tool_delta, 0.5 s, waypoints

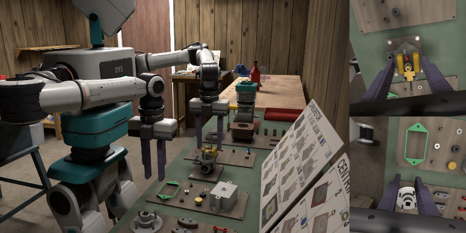R -69 384 732, 0 100 0, 93 0 -36, 31. L 111 381 933, 0 100 0, 93 0 -36, 60. Base. Camera 480, -1 28 96, 100 3 0

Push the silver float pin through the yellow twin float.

R500499500500500500500 L500500508500500500487 B500500500
